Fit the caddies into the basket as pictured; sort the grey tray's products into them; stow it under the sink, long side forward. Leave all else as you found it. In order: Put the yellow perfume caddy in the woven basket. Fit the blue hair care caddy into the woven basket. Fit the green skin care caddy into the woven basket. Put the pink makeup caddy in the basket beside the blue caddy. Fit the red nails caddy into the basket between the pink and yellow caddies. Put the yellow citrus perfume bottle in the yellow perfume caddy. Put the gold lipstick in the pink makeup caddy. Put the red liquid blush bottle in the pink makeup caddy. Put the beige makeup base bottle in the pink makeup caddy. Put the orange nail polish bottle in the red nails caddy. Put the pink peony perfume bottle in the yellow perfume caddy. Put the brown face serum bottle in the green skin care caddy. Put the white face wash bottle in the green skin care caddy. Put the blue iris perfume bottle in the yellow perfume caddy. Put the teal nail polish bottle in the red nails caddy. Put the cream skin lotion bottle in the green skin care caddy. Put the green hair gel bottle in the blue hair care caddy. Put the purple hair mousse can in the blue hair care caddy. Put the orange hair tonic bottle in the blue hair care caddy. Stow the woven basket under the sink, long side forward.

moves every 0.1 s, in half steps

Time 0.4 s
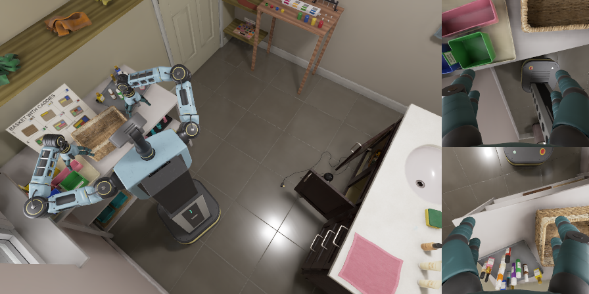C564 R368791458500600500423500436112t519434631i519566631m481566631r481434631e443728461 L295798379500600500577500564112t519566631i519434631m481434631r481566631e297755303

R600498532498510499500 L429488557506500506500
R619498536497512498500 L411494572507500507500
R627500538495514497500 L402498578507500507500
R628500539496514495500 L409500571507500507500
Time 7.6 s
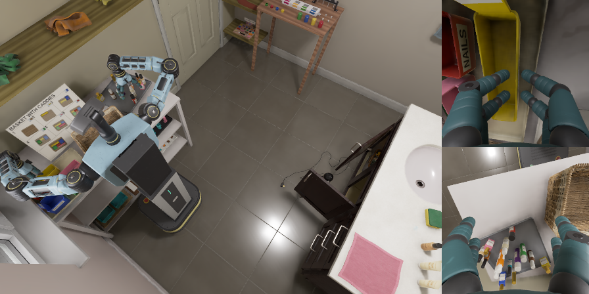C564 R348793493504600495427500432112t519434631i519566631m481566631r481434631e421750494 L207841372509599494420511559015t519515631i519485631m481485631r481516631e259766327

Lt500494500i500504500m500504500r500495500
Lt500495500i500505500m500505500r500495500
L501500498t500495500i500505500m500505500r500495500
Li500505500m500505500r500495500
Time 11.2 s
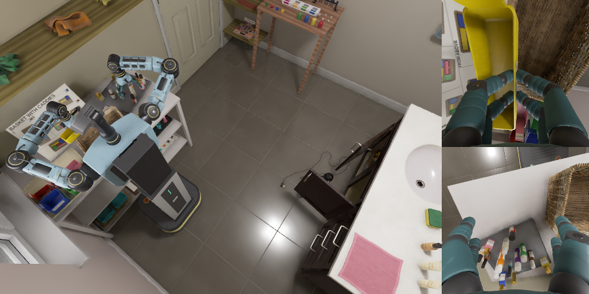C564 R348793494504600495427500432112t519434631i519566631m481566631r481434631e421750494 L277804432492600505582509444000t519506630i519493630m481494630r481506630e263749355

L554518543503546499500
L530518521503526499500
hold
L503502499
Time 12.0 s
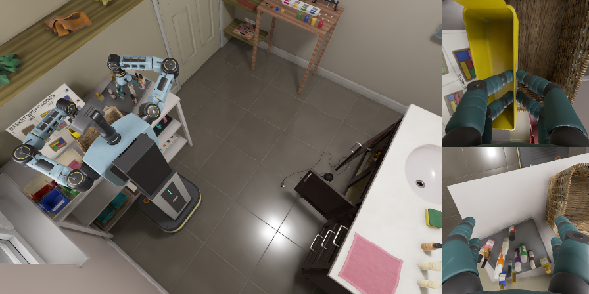C564 R348793494504600495427500432112t519434631i519566631m481566631r481434631e421750494 L285807439493600507569510428000t519506630i519493630m481494630r481506630e265750361

L498524496491494492500
L498556499491494492500
L498588499493496496500
L499610497
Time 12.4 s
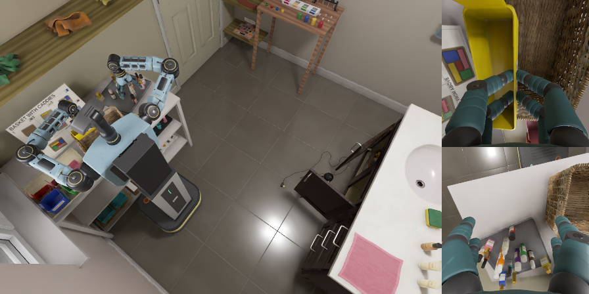C564 R348793494504600495427500432112t519434631i519566631m481566631r481434631e421750494 L284816439497600502571503430000t519506630i519493630m481494630r481506630e265755364

L500616496
L502610497
L502598497
L502576497
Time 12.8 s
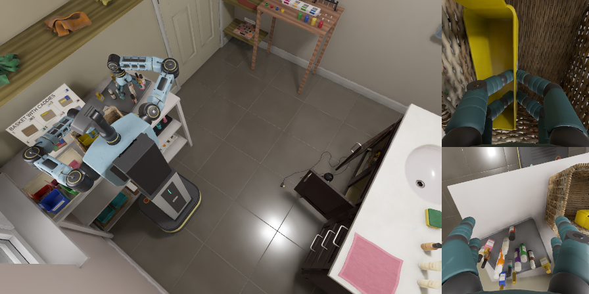C564 R348793494504600495427500432112t519434631i519566631m481566631r481434631e421750494 L284836438497600501571502430000t519506630i519493630m481494630r481506630e265764366

L499554497t500482490i500529480m500528481r500472482
L499530497500500500500t500494497i500511495m500511495r500490495
Lt500501500i500499500m500499500r500501500
Lt500503500i500497500m500497500r500503500
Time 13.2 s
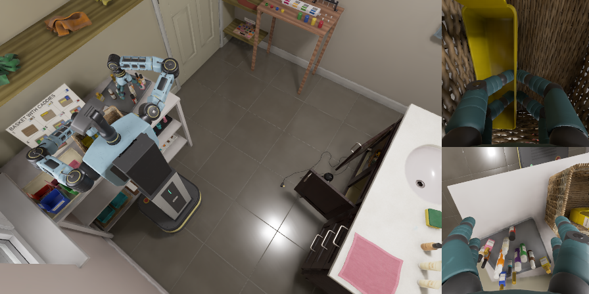C564 R348793494504600495427500432112t519434631i519566631m481566631r481434631e421750494 L284843438498600501571502430000t519507630i519493631m481493631r481508631e266768366

Lt500504500i500495500m500495500r500504500
Lt500507500i500493500m500493500r500507500
hold
hold
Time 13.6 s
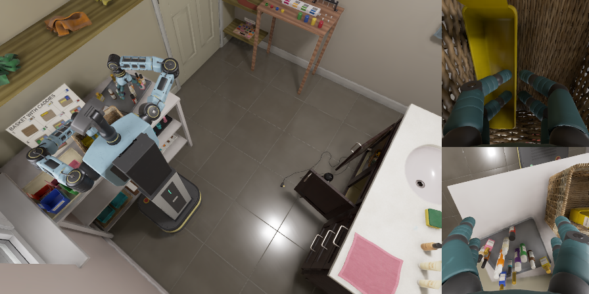C564 R348793494504600495427500432112t519434631i519566631m481566631r481434631e421750494 L284843438498600501571502430012t519514630i519486631m481486631r481514631e266768366

L502496497t500502500i500498500m500497500r500503500
L500476496
L499450494i500499500
Re497498501 L496418488e492454483
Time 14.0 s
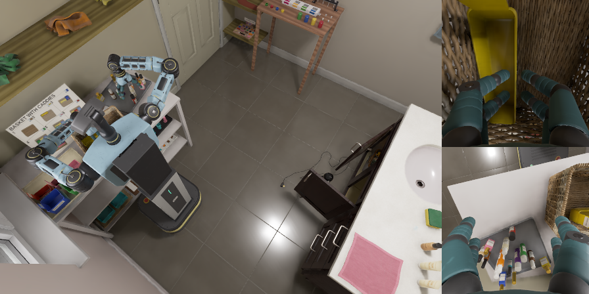C564 R348793494504600495427500432112t519434631i519566631m481566631r481434631e421750494 L284839438497600501571502430016t519516630i519484631m481484631r481516631e265766366

L493396477
L484388457
L477394439500498500500t500501501
L467412416500488500500
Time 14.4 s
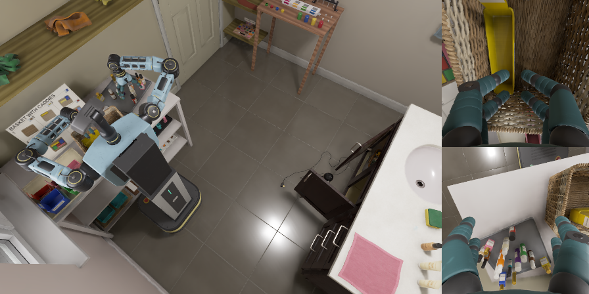C564 R348793494504600495427500432112t519434631i519566631m481566631r481434631e421750494 L282821432497600502572503430017t519516631i519484631m481483631r481517631e262757358

L460434398498476499500
L456458386498466499500
L453476379497458498500
L451488378498452499500
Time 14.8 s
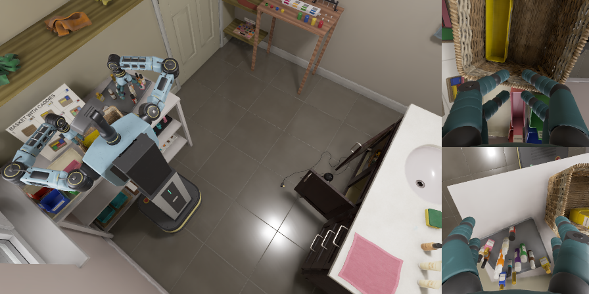C564 R348793493504600495427500432112t519434631i519566631m481566631r481434631e421750494 L274812414497600502583503444017t519517631i519484631m481483631r481517631e259753338

L452496376498448499500e510502374
L452500376498444499500
L452500376498442496500
L450500375498440496500
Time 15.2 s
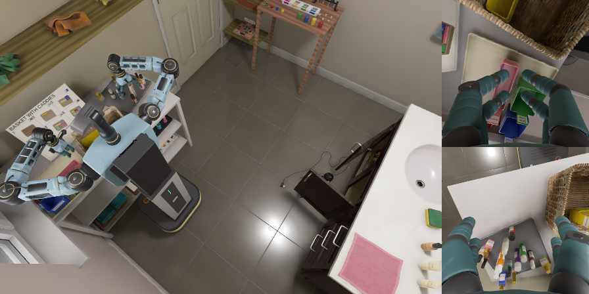C564 R348793493504600495427500432112t519434631i519566631m481566631r481434631e421750494 L265811392498600501597502474017t519517631i519484631m481483631r481517631e262755315

L450502375498438499500
L450502375498436499500
L452502376498434499500
L452500376498436499500
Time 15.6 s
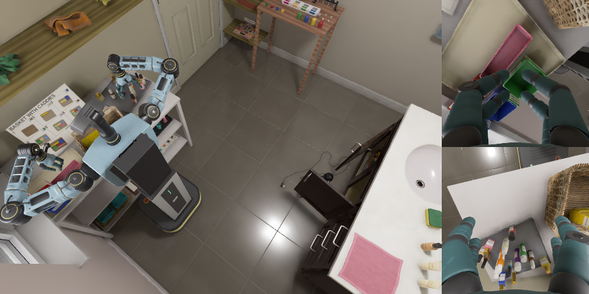C564 R348793493504600495427500432112t519434631i519566631m481566631r481434631e421750494 L256811371499600501599501512017t519517631i519484631m481483631r481517631e271759295

L452500376498436499500
L452500376498438499500
L452500376498442499500
L452502376498446499500
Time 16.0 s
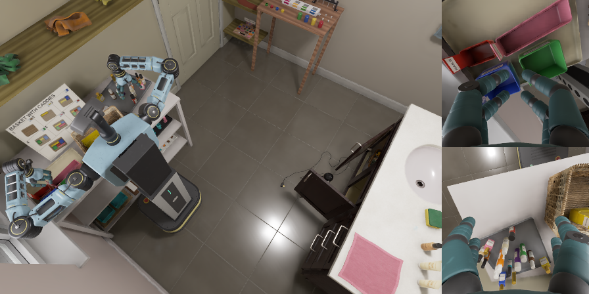C564 R348793493504600495427500432112t519434631i519566631m481566631r481434631e421750494 L247811349500600501588500548017t519517631i519484631m481483631r481517631e284764282

L450502375498448499500e559520461
L452504376497452501500e549520469
L455510383497458501500e544518475
L468528412497468501500
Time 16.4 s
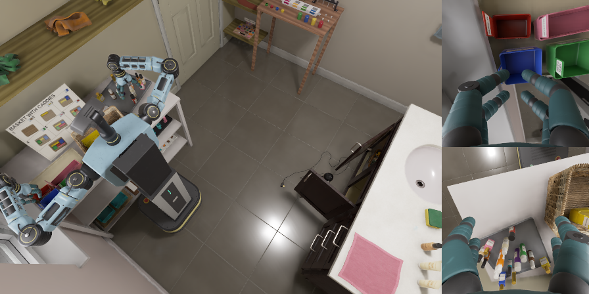C564 R348793493504600495427500432112t519434631i519566631m481566631r481434631e421750494 L238812328500600501570499571017t519517631i519484631m481483631r481517631e293767275

L481542443499478502500
L492536471499488502500
hold
hold
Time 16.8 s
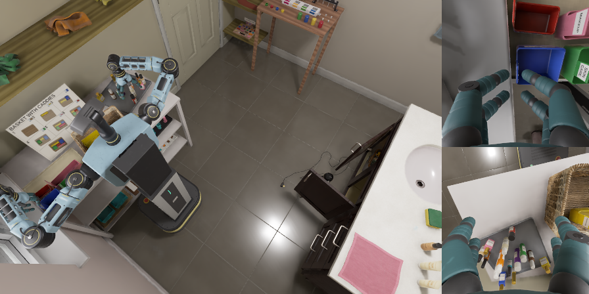C564 R348793493504600495427500432112t519434631i519566631m481566631r481434631e421750494 L236817321500600501563499578017t519517631i519484631m481483631r481517631e296768274

hold
hold
L503520502498500499500
L505544503
L505558503
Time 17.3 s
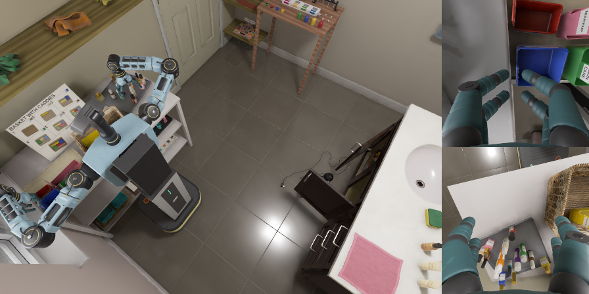C564 R348793493504600495427500432112t519434631i519566631m481566631r481434631e421750494 L236821321500600500563500578017t519517631i519484631m481483631r481517631e296768274

L503556502t500494500i500505500m500504500r500496500
L504538500
L503518499t500494499i500505500m500504500r500496500
Lt500494499i500504500m500504500r500496500
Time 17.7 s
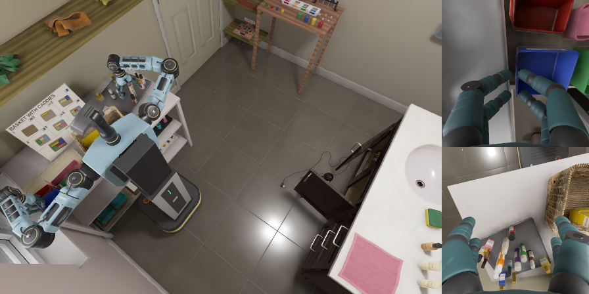C564 R348793493504600495427500432112t519434631i519566631m481566631r481434631e421750494 L236828321500600500562500578008t519511631i519487631m481486631r481513631e296767274

Lt500495499i500504500m500504500r500496500
Lt500499500i500504500m500504500r500496500
Lt500502500i500504500r500496500
Li500499500r500496500
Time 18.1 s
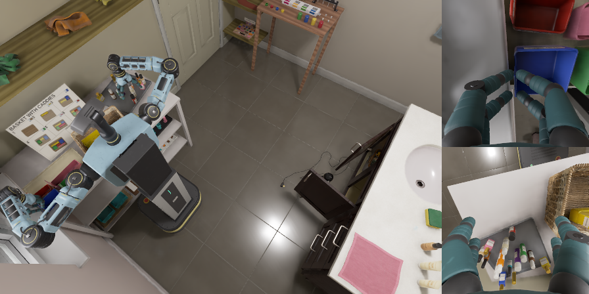C564 R348793493504600495427500432112t519434631i519566631m481566631r481434631e421750494 L236828321500600499563501578002t519509631i519491631m481488630r481509631e296767274

Li500499500m500503501r500501500
L504502500t500495498i500508497m500506498r500493497
L503498499t500485493i500524488m500521490r500478488
Lt500477486i500535476m500532478r500466476
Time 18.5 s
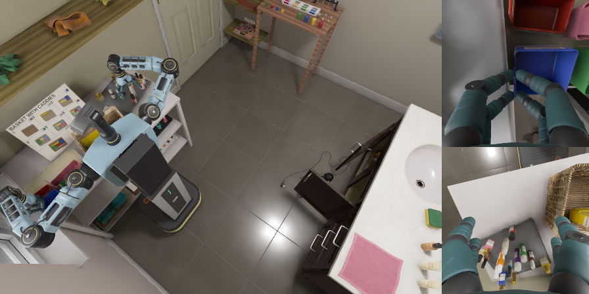C564 R348793493504600495427500432112t519434631i519566631m481566631r481434631e421750494 L236828321501600499562500578000t519507630i519492630m481492630r481507630e296767274

Lt500477485i500536472m500533475r500464472
Lr500466473
Lt500478486i500535473
Lm500532476
L503498502t500482490i500529480m500526483r500472481
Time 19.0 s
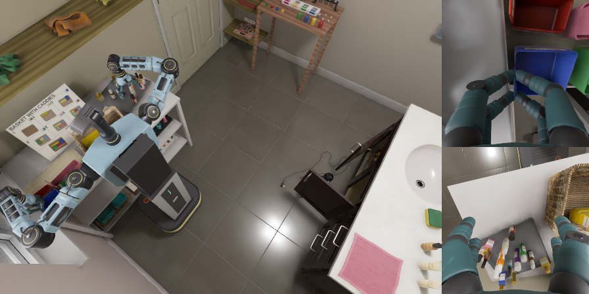C564 R348793493504600495427500432112t519434631i519566631m481566631r481434631e421750494 L236828321500600500563500578000t519506629i519494630m481493629r481505630e296767274

L507494507t500485492i500526484m500522486r500476484
L512490512
L514488516m500523486
L515484518
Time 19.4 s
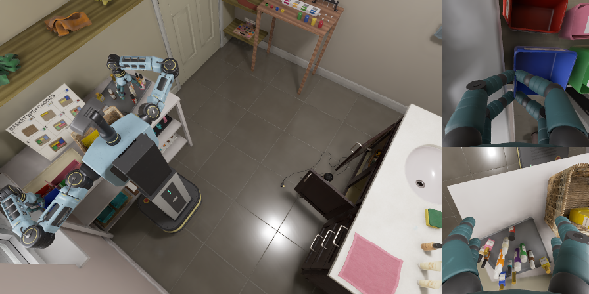C564 R348793493504600495427500432112t519434631i519566631m481566631r481434631e421750494 L237827323500600500563500578000t519506629i519493630m481493629r481506630e296767274

L510468514
L506452506t500483491i500528482m500525485r500474483e500504500
L504458500t500481489i500531478m500528481r500470479e500504500
Lt500479487i500534475m500531478r500468476e500504500
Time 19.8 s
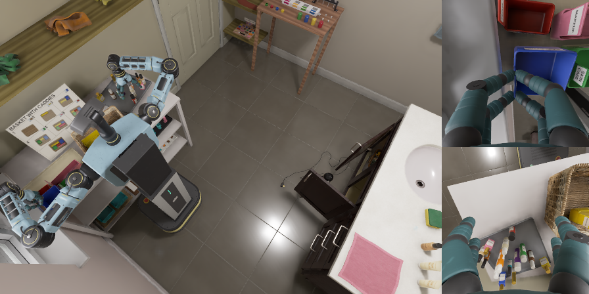C564 R348793493504600495427500432112t519434631i519566631m481566631r481434631e421750494 L239820325500600500563500578000t519506629i519494630m481493629r481505630e296768274

Lt500477486i500535473m500532476r500466474
hold
hold
L500454500500498500500
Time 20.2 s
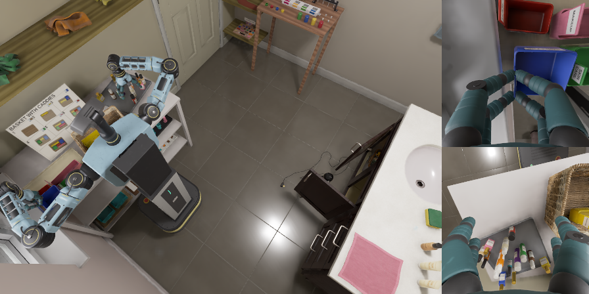C564 R348793493504600495427500432112t519434631i519566631m481566631r481434631e421750494 L239819325500600500562500578000t519506629i519494630m481493629r481505630e296768274

L502408501500496500500
L503374502500492500500
L507368507501486498500
L517374525501480498500
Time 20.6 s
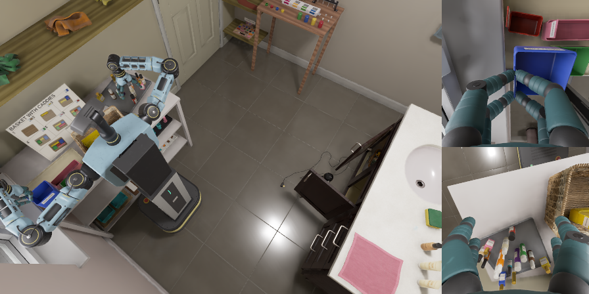C564 R348793493504600495427500432112t519434631i519566631m481566631r481434631e421750494 L239798326500600500557500582000t519506629i519494630m481493629r481505630e293766275

L531388545502476497500
L549416573501474498500
L561448594501472498500
L570474607502468497500
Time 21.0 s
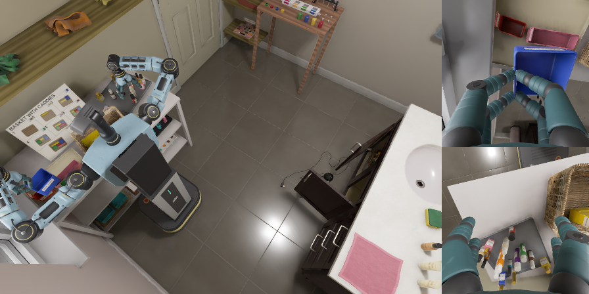C564 R348793493504600495427500432112t519434631i519566631m481566631r481434631e421750494 L247785339500600501543499590000t519506629i519494630m481493629r481505630e286762280

L573490614504466498500
L575496615504466498500
L575500615504464498500e452468550
L576500613505464496500
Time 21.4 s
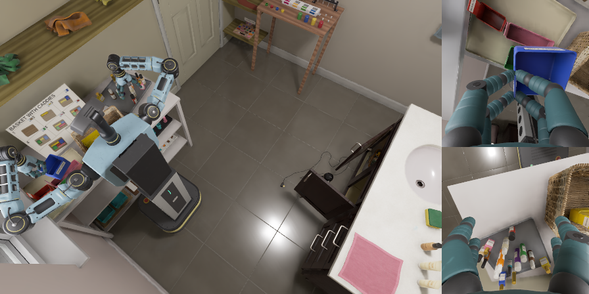C564 R348793493504600495427500432112t519434631i519566631m481566631r481434631e421750494 L260784359500600502523498597000t519506629i519494630m481493629r481505630e278758288

L576500613506462499500
L576500613506462499500
L575500615506460499500
L576500613507460497500
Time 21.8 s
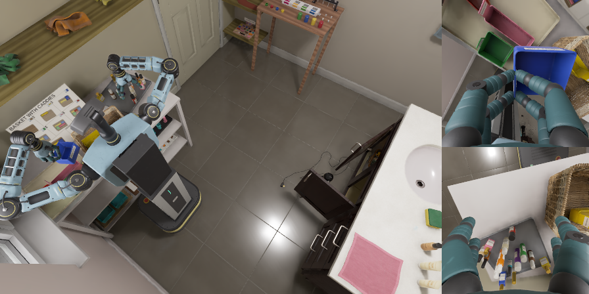C564 R348793493504600495427500432112t519434631i519566631m481566631r481434631e421750494 L273784379500600504500496600000t519506629i519494630m481493629r481505630e269751301

L576500613506460499500e464450607
L576498613506460499500
L576498613506460499500
L576500613506462499500
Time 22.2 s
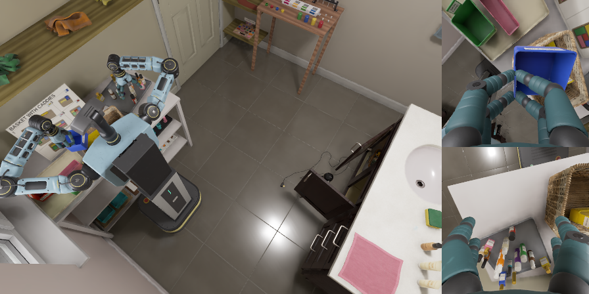C564 R348793493504600495427500432112t519434631i519566631m481566631r481434631e421750494 L285784399498600506476494597000t519506629i519494630m481493629r481505630e263742321

L575500615506462499500
L573500614504464500500e516458630
L574500612504464500500e529460628
L574500612504466500500
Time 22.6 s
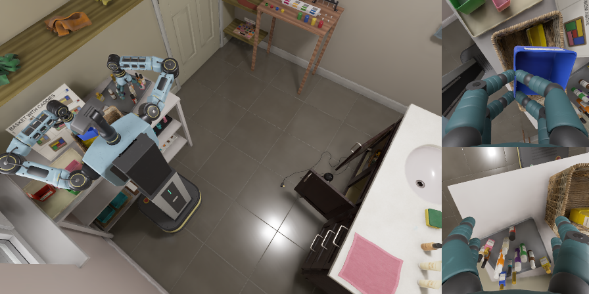C564 R348793494504600495427500432112t519434631i519566631m481566631r481434631e421750494 L298784420496600506455493589000t519506629i519494630m481493629r481505630e265734345

L576500613506468501500
L576500613506470501500
L574500612506472501500
L573504611504474500500
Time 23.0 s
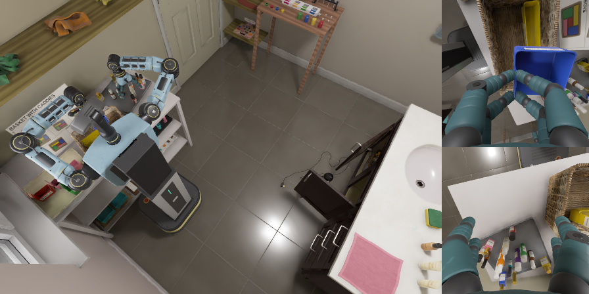C564 R348793494504600495427500432112t519434631i519566631m481566631r481434631e421750494 L311784440494600507440491579000t519506629i519494630m481493629r481505630e275731367

L570510604504478500500
L553526578504482500500
L533540549504486500500
L515534521
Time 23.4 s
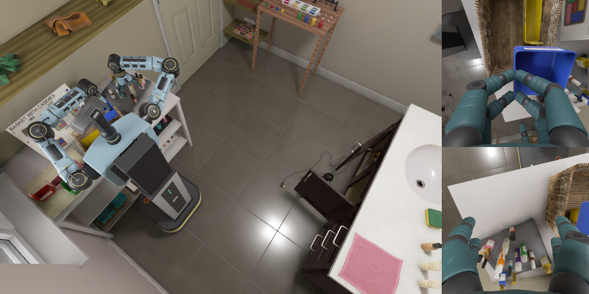C564 R348793494504600495427500432112t519434631i519566631m481566631r481434631e421750494 L320789454493600507432490572000t519506629i519494630m481493629r481505630e286732381

hold
hold
hold
hold
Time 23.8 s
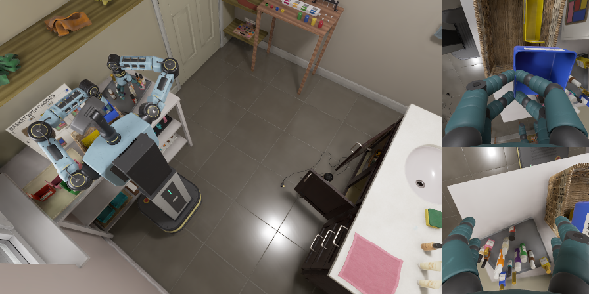C564 R348793494504600495427500432112t519434631i519566631m481566631r481434631e421750494 L320790454493599508431490572000t519506629i519494630m481493629r481505630e287733382

L502510501496498495500
L501526503491496492500
L502560501489496491500
L502588501491498495500
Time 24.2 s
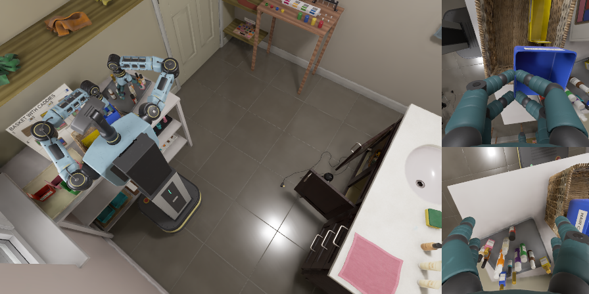C564 R348793494504600495427500432112t519434631i519566631m481566631r481434631e421750494 L320797455497600502429496571000t519506629i519494630m481493629r481505630e287736384

L501610498
L501616498
L500612496
L500600496
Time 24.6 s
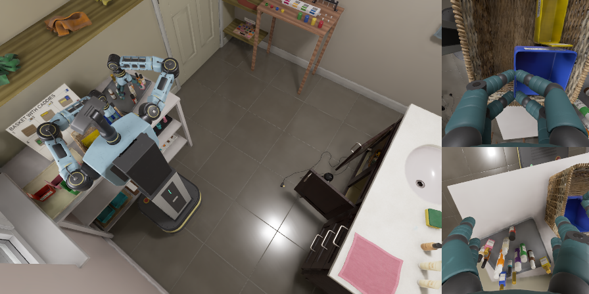C564 R348793494504600495427500432112t519434631i519566631m481566631r481434631e421750494 L320818455498600501429498571000t519506629i519494630m481493629r481505630e286745388

L500576496
L500554496t500483490i500528481m500525484r500473482
L501530498t500494497i500511495m500509496r500490495
Lt500501500i500499500m500499500r500501500
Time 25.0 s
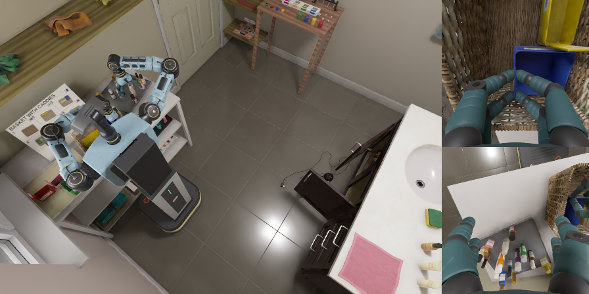C564 R348793494504600495427500432112t519434631i519566631m481566631r481434631e421750494 L320827455498600501429498571000t519507629i519493630m481492630r481506630e286751389

Lt500503500i500497500m500497500r500503500
Lt500504500i500495500m500496500r500504500
hold
hold
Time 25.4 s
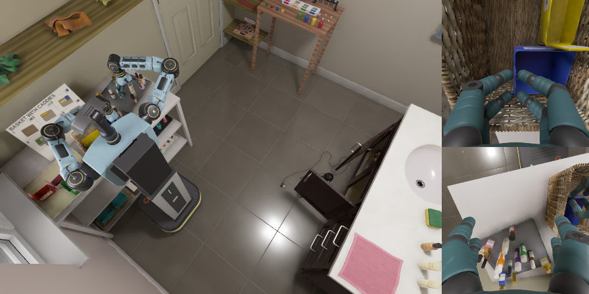C564 R348793494504600495427500432112t519434631i519566631m481566631r481434631e421750494 L320827455498600501429497571007t519511629i519488630m481488630r481510630e286751389

Lt500503500i500497500m500498500r500504500
L500494496t500504501i500496500m500497501r500505500
L500476493t500504501m500496501r500505500
L494452487500496500500t500503501r500504500
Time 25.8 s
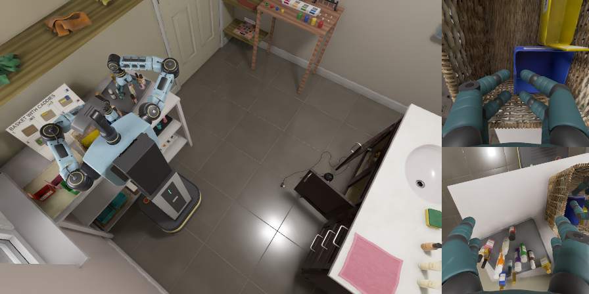C564 R348793494504600495427500432112t519434631i519566631m481566631r481434631e421750494 L320825454498600501429497571014t519515630i519485630m481485630r481515630e286750389

L482432465498488499500r500502501
L465426438498478499500i500499501
L450442413499470497500e444450423
L439468394499462497500e437458407
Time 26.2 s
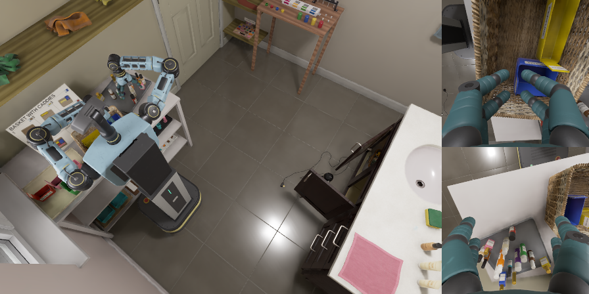C564 R348793494504600495427500432112t519434631i519566631m481566631r481434631e421750494 L314814444498600501420498560017t519516631i519484631m481484631r481516631e279742380

L435488385498458496500
L434496382496452495500
L434498382496450495500
L432500382496446495500
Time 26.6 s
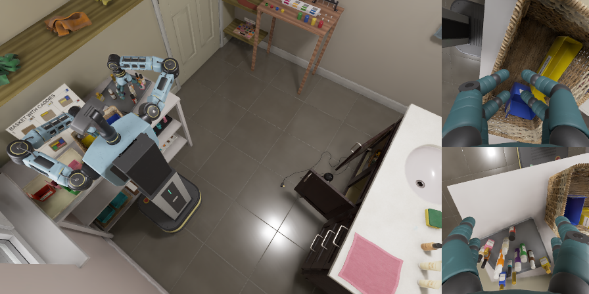C564 R348793494504600495427500432112t519434631i519566631m481566631r481434631e421750494 L302813424501600501406500535017t519516631i519483631m481484631r481516631e268738360

L433500381496444495500
L433500381496442495500
L433500381498440496500e489506362
L433500381498440496500e501512357
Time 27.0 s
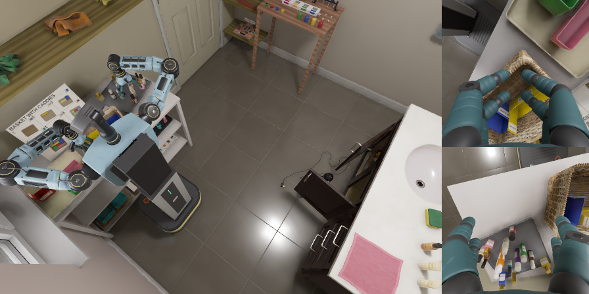C564 R348793494504600495427500432112t519434631i519566631m481566631r481434631e421750494 L290813403503600501400503500017t519516631i519483631m481484631r481516631e263738336

L433500381498440496500
L433500381498440496500
L434502382499440497500
L436502383499442497500
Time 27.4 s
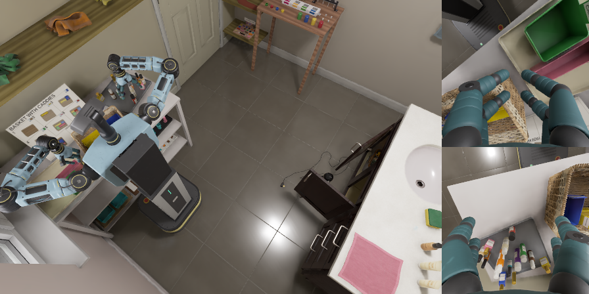C564 R348793493504600495427500432112t519434631i519566631m481566631r481434631e421750494 L277813383505600503407506464017t519516631i519483631m481484631r481516631e267744309

L436502383499444497500
L434502382499446497500
L433502381499450497500
L436506383499452497500
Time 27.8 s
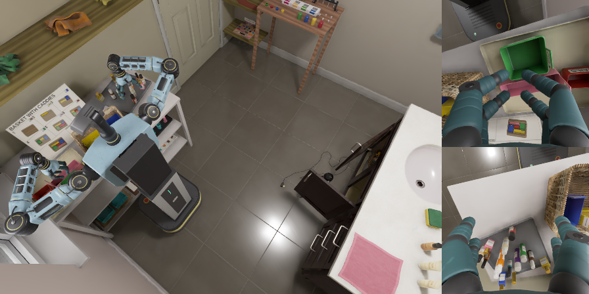C564 R348793493504600495427500432112t519434631i519566631m481566631r481434631e421750494 L265813362506600507423509437017t519516631i519483631m481484631r481516631e279760286

L444530397498456499500
L456558419498462499500
L473574448498470499500
L488570474497480501500
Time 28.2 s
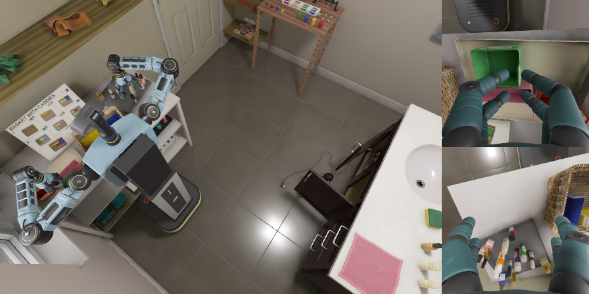C564 R348793493504600495427500432112t519434631i519566631m481566631r481434631e421750494 L258822350506599509439511421017t519516631i519483631m481484631r481516631e290771278

L499546490497488501500
L502522497
hold
hold
hold
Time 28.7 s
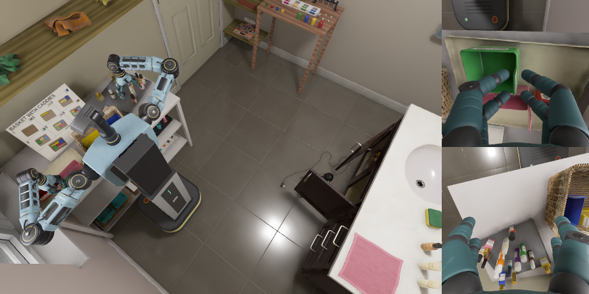C564 R348793493504600495427500432112t519434631i519566631m481566631r481434631e421750494 L258827349506600508442510419017t519516631i519483631m481484631r481516631e291771277

L500520500502502501500e497488501
L499542502502504501500e494486501
L500556500e490484505
L500552500t500496501i500506500m500504501r500495500
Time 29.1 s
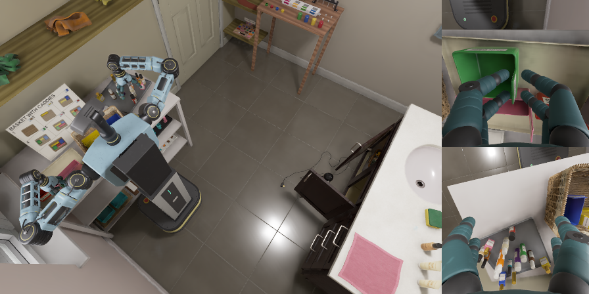C564 R348793493504600495427500432112t519434631i519566631m481566631r481434631e421750494 L258833349506600508441510420017t519516631i519483631m481484631r481516631e290769278

L503536499
L503518499t500495500i500506500m500504500r500495500
Lt500494500i500506500m500505500r500495500
Lt500494500i500506500m500506500r500495500
